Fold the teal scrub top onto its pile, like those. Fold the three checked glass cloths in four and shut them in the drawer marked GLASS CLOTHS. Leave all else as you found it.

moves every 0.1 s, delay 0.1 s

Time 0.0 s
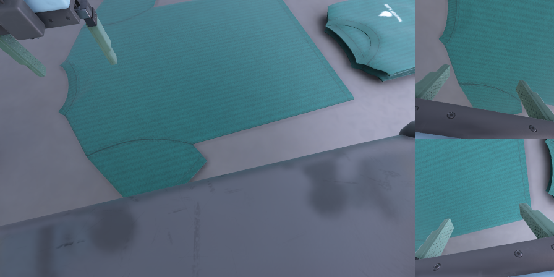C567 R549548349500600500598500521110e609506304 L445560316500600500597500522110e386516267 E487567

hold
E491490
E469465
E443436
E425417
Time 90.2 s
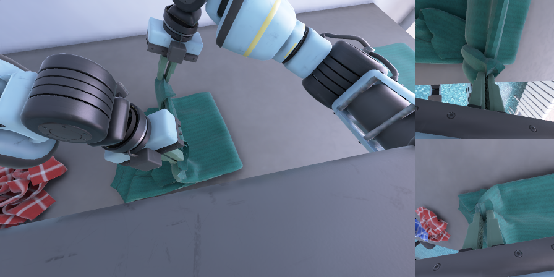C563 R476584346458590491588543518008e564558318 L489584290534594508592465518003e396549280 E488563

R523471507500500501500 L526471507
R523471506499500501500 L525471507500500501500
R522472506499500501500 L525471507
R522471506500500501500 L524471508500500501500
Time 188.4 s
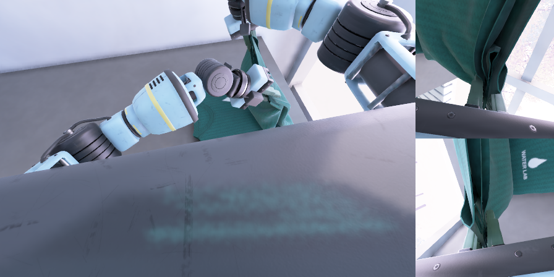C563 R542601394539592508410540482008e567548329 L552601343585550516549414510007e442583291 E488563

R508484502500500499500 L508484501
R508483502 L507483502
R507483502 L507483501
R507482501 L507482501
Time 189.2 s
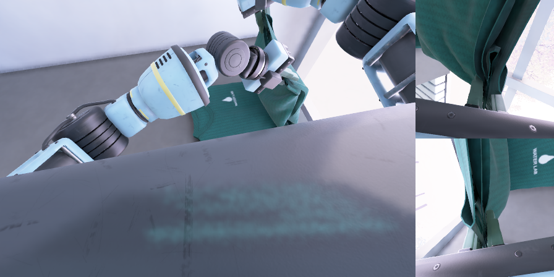C563 R549585395540592508410540482008e572540329 L558585344585550517549413509007e448574296 E488563

hold
hold
hold
hold
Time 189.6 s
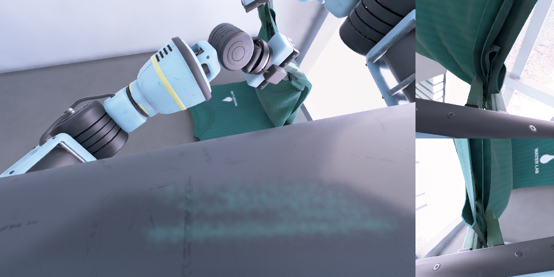C563 R549583395540592507410540482008e572539329 L559584344585550517549413509007e448574296 E488563

hold
hold
hold
hold
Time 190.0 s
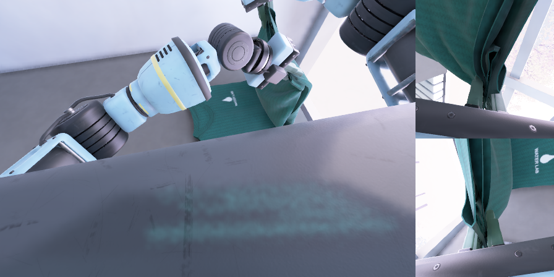C563 R549583395540591507410540482008e572539329 L559584344585550517549413509007e448574296 E488563

hold
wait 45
R494504499 L495505499
R488509497 L490509498
R486512497 L487512497499499500500
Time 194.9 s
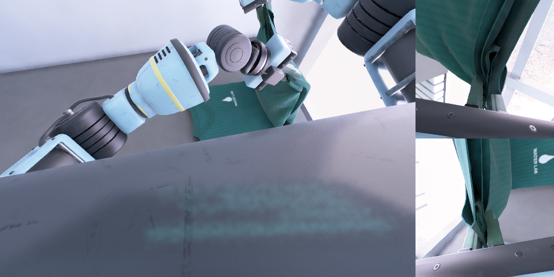C563 R547584395540592507410540482008e571540329 L557585344585550517549413509007e447574296 E488563

R488512497501499499500 L488512497
R489513497 L489513497
R490513498500500500500 L490513498
R490513498 L490513498
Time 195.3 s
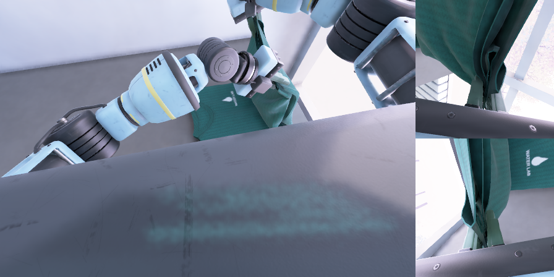C563 R542591394540591508411541482008e567543329 L552592343585550517549414510007e441579293 E488563

R490514498 L490514498
R489514498 L489514498
R489513498 L490514497
R489513498500500501500 L490513498
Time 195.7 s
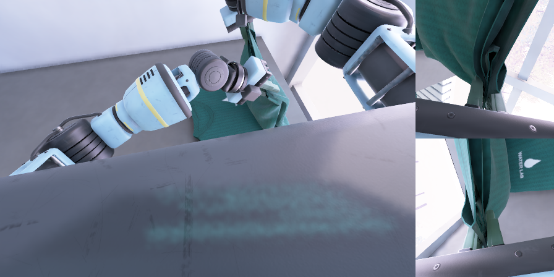C563 R537597393540591508410541482008e563547329 L547598342585550517549413510007e437583291 E488563

R489513498 L489513498
R490513498500500501500 L489513497
R489513497500500502500 L489513497
R489513497 L489513497
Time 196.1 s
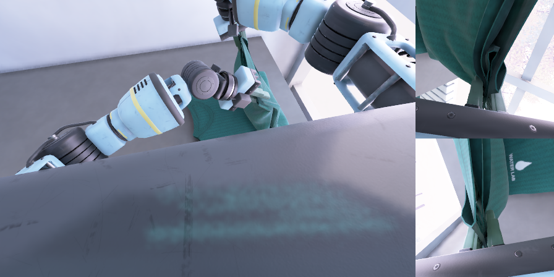C563 R533602392538592508410539482008e561549329 L543603341585550517549413510007e434586289 E488563

R489513498499499501500 L489513498
R488513498499499501500 L489513498
R488513498500500501500 L489513498
R489513498500500501500 L489513497e489504496
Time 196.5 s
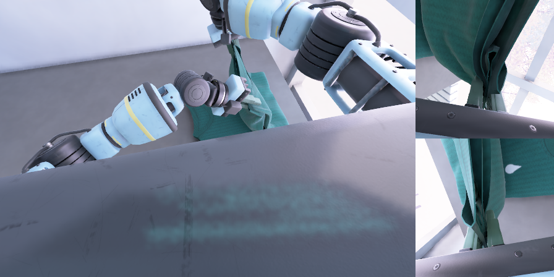C563 R527609391536593507409537482008e556552328 L537609340585550517549413510007e429590285 E488563

R488512497500500502500 L489512497e489503495
R489512497 L488513498
R489510498500500501500 L489511498
R493508499 L493508498
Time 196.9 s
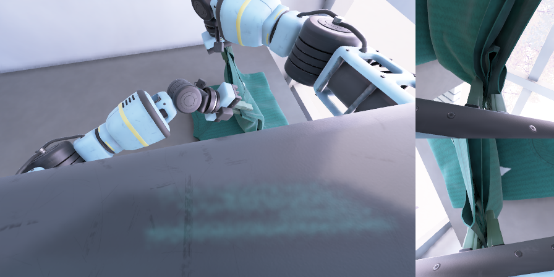C563 R523613390534594507408535482008e553554327 L533614339585550517549413510007e425591284 E488563

R498502500
hold
hold
L500500500
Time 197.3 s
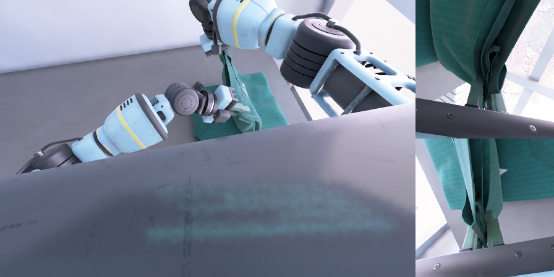C563 R522615390534594507408535482008e551555326 L532615339585550517549413510007e424592282 E488563

hold
hold
hold
hold
L500500500
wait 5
R500499500 L500499500
hold
R500498500e506499505 L500499500e498503503
Re509502507 L500499500e497506505
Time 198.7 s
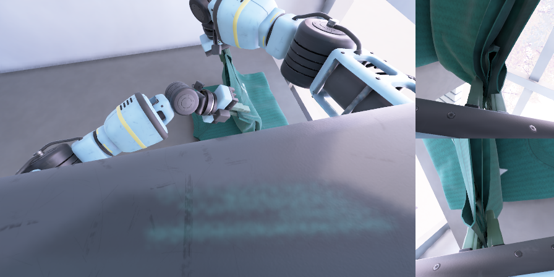C563 R522614390534594507408535482008e551555326 L532615339585550517549413510007e424591282 E488563

R500500500e510506508 Le497509506
Re510506508 L500497501e497509506
Re510508508 Le497511507
Re510510509 Le497513508
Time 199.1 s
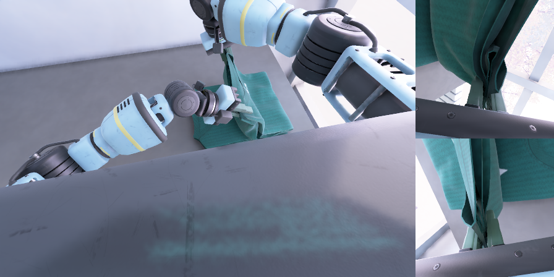C563 R522610385534594507408535482008e556552325 L533610334585550517549414511007e424590280 E488563

R500498501e510511509 L500498500e497515509
Re509511509 Le497516509
R500498500500500500500e509512509 Le498516510
Re508514508 Le499517510
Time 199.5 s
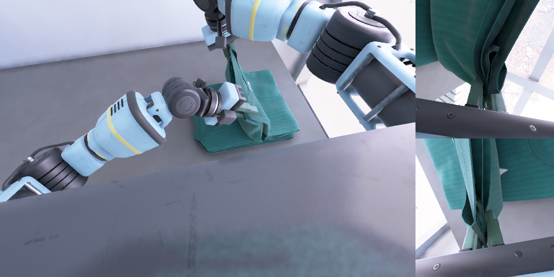C563 R524600379534594507408535482008e562549324 L534601328585550517549414510007e423589279 E488563

Re506514508 Le499518510
Re504513507 Le500517511
Re504513507 Le500517510
Re503513506 Le501516510
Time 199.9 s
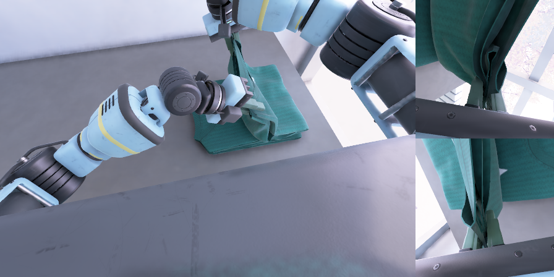C563 R525589374534594507408534482008e566544322 L535590323585550517549414510007e424586278 E488563

Re502513505 Le501515510
Re501512505 Le501515509
R500500500e501510504 L500500500e502514509
Re502505504 Le502513509
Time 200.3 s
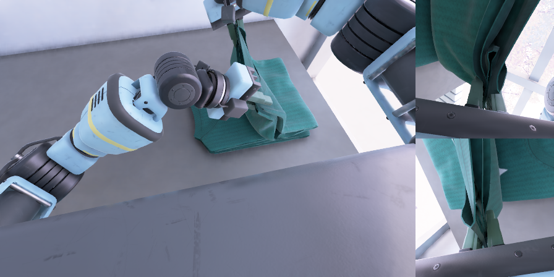C563 R525579371534594507408534482008e567540321 L536580319585550517549414510007e425582279 E488563

Re502502504 Le502513509
Re502501503 Le503513509
R500500500e501502503 L500500500e503512509
Re501502502 Le502512509
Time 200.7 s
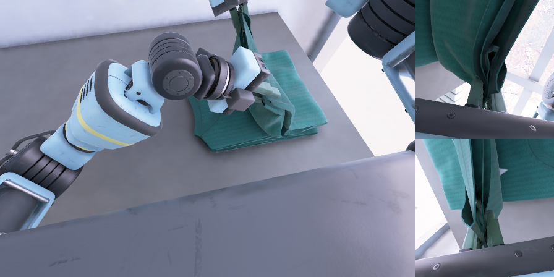C563 R526569368534594507408534482008e569531320 L536570317585550517549414510007e427578281 E488563

R500501500e500503502 Le503512509
Re500503502 Le503511509
Re500502501 L500500500e502509507
Re500501501 Le502507506
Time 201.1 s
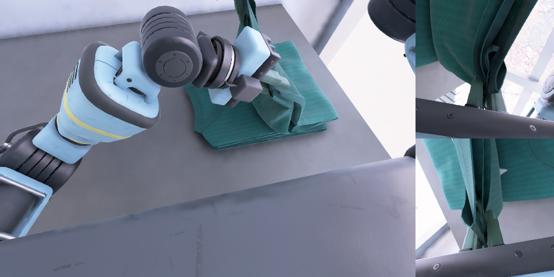C563 R526561366534594507408534482008e569524318 L537561315585550517549414510007e429574282 E488563

Re500501500 L500501500e502506505
Re500502500 Le502506504
R501501501e500501500 Le501505503
hold
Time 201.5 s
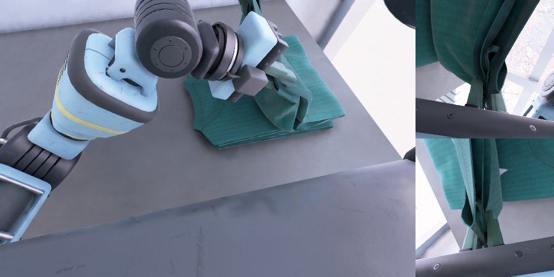C563 R527556365533594507408534482008e570520317 L537557313585550517549414510007e429572283 E488563

Re499501500 Le501503502
hold
hold
hold
